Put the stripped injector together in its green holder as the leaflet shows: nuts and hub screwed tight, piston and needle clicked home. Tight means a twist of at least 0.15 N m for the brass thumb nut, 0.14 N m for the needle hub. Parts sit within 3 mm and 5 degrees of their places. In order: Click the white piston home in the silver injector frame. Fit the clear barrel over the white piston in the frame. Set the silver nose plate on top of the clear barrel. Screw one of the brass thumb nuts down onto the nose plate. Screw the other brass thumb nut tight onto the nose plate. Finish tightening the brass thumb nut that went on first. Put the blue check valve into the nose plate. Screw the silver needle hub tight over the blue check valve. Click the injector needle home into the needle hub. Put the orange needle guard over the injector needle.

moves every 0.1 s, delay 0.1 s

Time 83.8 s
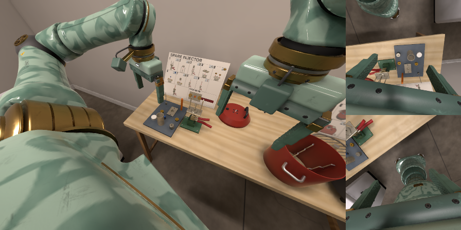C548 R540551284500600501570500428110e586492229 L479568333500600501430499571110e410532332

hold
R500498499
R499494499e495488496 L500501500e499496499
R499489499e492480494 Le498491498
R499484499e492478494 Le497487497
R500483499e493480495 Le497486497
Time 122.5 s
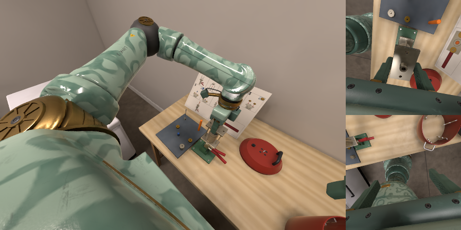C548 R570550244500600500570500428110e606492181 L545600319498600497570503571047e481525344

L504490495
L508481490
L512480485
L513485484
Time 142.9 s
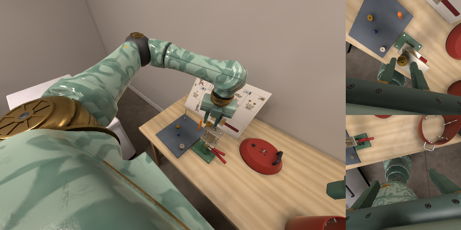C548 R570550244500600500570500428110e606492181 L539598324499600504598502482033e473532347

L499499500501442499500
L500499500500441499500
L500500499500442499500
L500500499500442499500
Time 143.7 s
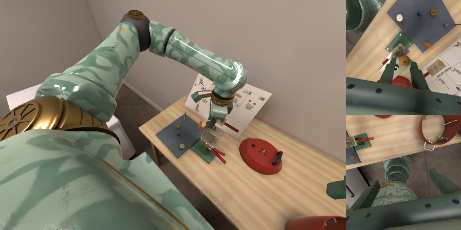C548 R570550244500600500570500428110e606492181 L539598324499600504504496600033e476519344

L500499500501442498500
L500500499501442499500
L500500499500441499500
L500499500500441498500
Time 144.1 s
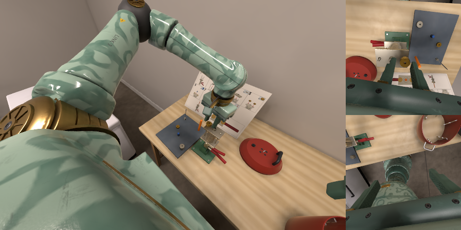C548 R570550244500600500570500428110e606492181 L539598324499600504428496569033e478513342

L500499500500442498500e502491496
L500499499500442499500e503495497
L500500499500442499500
L500504499501441498500
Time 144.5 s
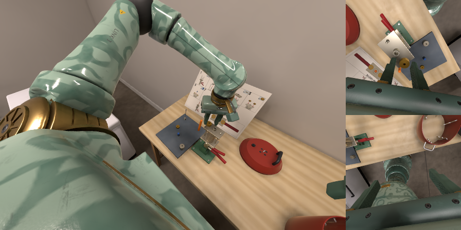C548 R570550244500600500570500428110e606492181 L539598324499600504400499491033e480508339

L500509499501444498500
L499507500500463499500e509488491
hold
L500500500500498500500
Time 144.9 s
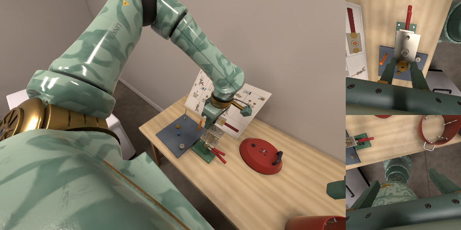C548 R570550244500600500570500428110e605492181 L539600324499600504427502432033e483504336

hold
hold
L498499501
L497499502500500500485
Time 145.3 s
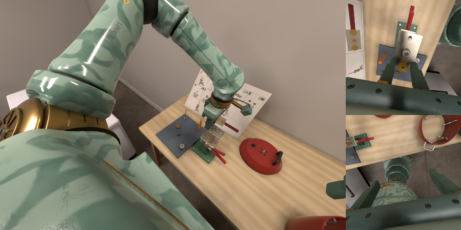C548 R570550244500600500570500428110e606492181 L539600324499600504427502432033e483504336

L497499502
L499500501
hold
L500500500500503500500
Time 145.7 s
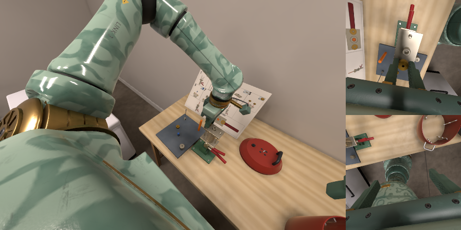C548 R570550244500600500570500428110e606493181 L538600325499600504427502432022e482504337

L499500500500520500500
L499500500500541501500
L499500500500552501500
L500500501500554501500
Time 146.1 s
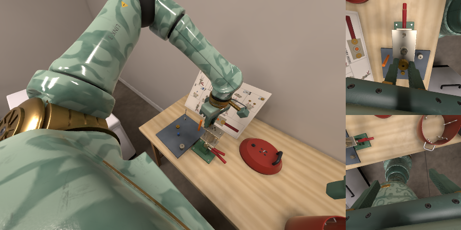C548 R570550244500600500570500428110e606493181 L538600325499600504406501465022e480508339

L500500500500555501500
L500499500500555502500
L499500500500555502500
L499500500499555502500
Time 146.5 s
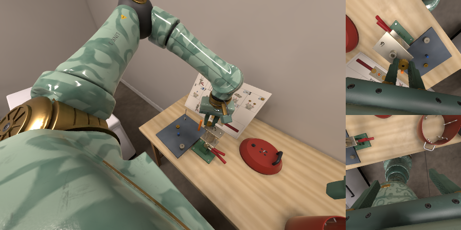C548 R570550244500600500570500428110e606493181 L538600325499600504410497543022e477515343

L499500500499555501500
L500500500500554501500
L500500500500554501500
L499500500500555502500
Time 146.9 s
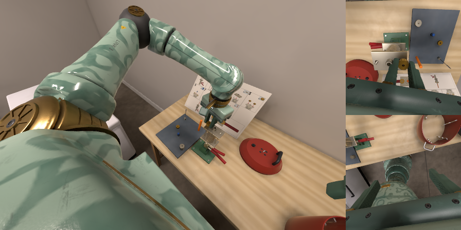C548 R570550244500600500570500428110e606492181 L538600325499600504468496595022e475522345

L499500500500555502500
L500499500500555501500e498509502
L500499500499555501500
L499500500499555501500
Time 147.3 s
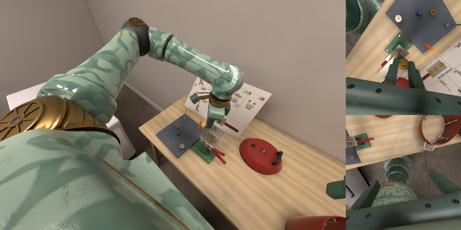C548 R570550244500600500570500428110e606493181 L538601325499600504546497589022e474527346

L499500499500555501500
L499500499500555501500
L499500500500555501500
L499500500499555501500
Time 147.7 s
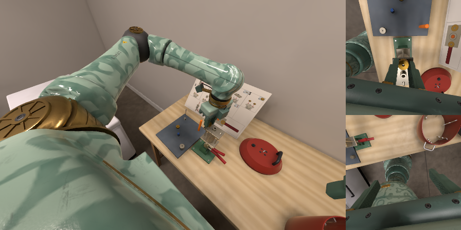C548 R570550244500600500570500428110e606493181 L538601325499600504596499529022e473533347

L499500500500554502500
L499500500500555502500
L500500500500555501500
L499500500500555501500
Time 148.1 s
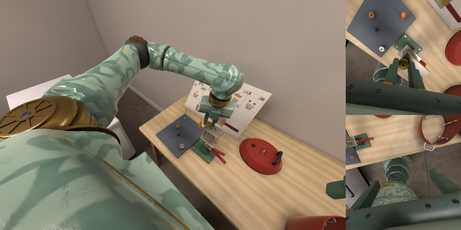C548 R570550244500600500570500428110e606493181 L538601325499600504587503451022e472539348

L499500500500555501500
L499500500500554501500
L499500500500554501500
L499500500500555502500
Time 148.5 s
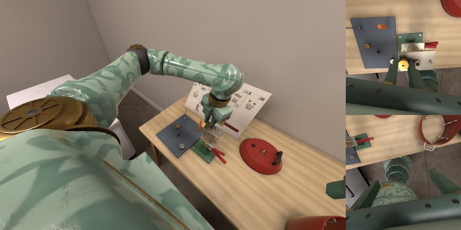C548 R570550244500600500570500428110e606493181 L538601325500600504526504404022e471544348

L499500500500555502500e501509499
L500500500499555501500
L499500500499555501500
L499500500500553501500
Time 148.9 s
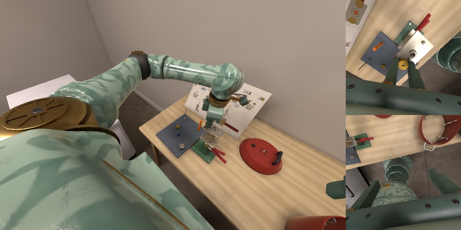C548 R570550244500600500570500428110e606493181 L538601325499600504449503414022e471549347

L499500499500535501500
hold
hold
L500500500500500500500
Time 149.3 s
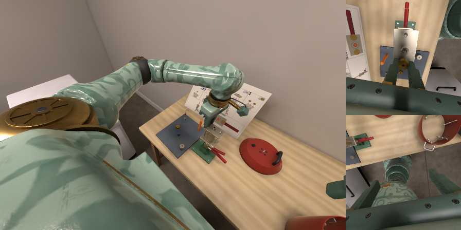C548 R570550244500600500570500428110e606493181 L538601325499600505419502442022e472551347

hold
L500500500500500500511
hold
hold
hold
